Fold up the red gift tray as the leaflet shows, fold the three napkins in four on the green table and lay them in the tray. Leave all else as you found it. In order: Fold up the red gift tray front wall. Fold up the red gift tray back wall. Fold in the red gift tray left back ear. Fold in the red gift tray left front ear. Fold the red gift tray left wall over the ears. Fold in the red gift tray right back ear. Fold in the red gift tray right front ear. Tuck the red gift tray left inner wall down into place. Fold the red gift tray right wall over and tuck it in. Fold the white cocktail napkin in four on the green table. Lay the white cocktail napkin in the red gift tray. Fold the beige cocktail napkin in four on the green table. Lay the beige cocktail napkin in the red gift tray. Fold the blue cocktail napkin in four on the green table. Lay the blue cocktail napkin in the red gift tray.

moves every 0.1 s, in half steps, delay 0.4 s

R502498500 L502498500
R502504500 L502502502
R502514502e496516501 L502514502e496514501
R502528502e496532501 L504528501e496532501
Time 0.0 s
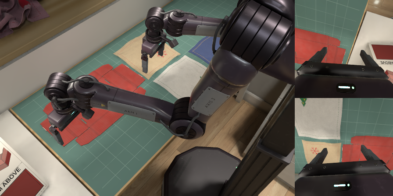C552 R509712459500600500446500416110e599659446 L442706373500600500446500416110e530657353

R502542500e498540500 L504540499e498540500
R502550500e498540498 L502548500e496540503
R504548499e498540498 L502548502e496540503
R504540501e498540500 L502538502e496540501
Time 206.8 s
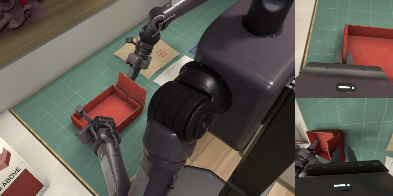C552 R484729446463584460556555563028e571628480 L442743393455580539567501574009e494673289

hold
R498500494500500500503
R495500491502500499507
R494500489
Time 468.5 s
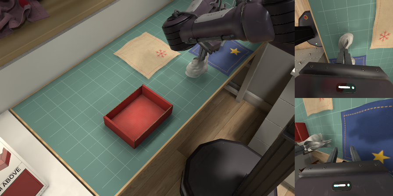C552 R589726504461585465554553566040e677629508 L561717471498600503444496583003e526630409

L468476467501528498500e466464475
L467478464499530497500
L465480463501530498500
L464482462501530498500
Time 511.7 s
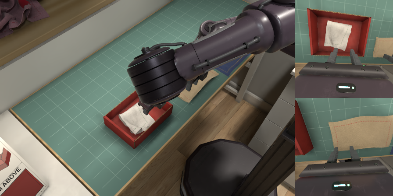C552 R550734446497600504567499574037e627656473 L506721406490597520567491574041e506599338

R487524491501500498500
R497528494
R503530499
R503526499
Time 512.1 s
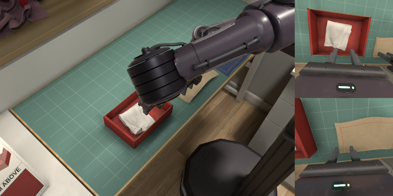C552 R545737442499600505566497575037e621655470 L506721406490597520567491574041e506599338

R503522499
hold
hold
R502498501
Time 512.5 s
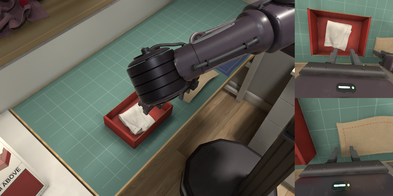C552 R544744441500600505566496575037e616653469 L506721406490597520567491574041e506599338

hold
hold
R503502499
R503506499
R504508502
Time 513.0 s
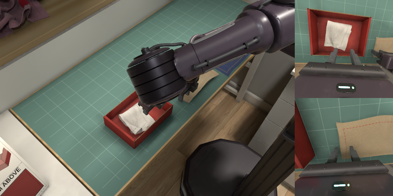C552 R544746441500600505566496575037e615653469 L506721406490597520567491574041e506599338

R504508502
hold
R504506502501500498496
R505504503
R506504506503500499491
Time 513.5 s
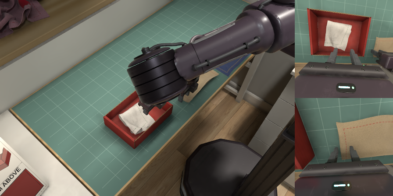C552 R544747441500600505566496575037e615652468 L506721406490597520567491574041e506599338

R508504506
R511504508503502499494
R511506508
R510506507504500497495
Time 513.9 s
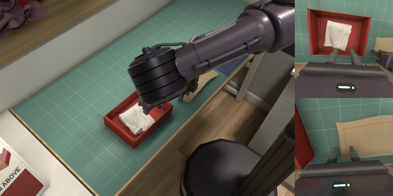C552 R544747441500600505566496575035e615652468 L506721406491597520567491574041e506599338

R511506508
R510506507504500497494
R511508508
R513508509504500497494
